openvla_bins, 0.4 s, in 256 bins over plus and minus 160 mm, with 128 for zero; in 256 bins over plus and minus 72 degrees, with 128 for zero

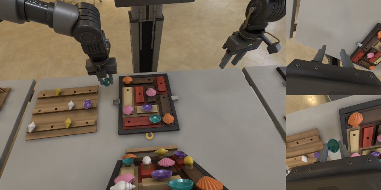R -162 -61 651, -1 54 84, 100 -7 6, 34. L 341 -126 576, -1 54 84, -95 27 -18, 47. Camera 1393, 1 -54 -84

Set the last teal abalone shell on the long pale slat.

186 134 142 128 128 129 71 128 128 128 128 128 128 110
